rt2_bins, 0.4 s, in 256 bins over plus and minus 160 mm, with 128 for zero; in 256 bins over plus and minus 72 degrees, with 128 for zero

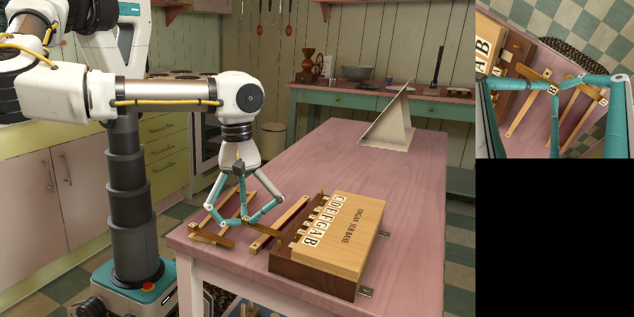R 540 -214 39, 11 -1 -99, -99 6 -11, 19, tips 0 -17 165, 13 7 166, -14 8 166. Base. Camera 804 -779 438, -42 84 -35, 89 45 1

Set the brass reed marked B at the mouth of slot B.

0 129 128 127 128 128 128 249 128 128 128 128 128 128 128 128 128 128 128 128
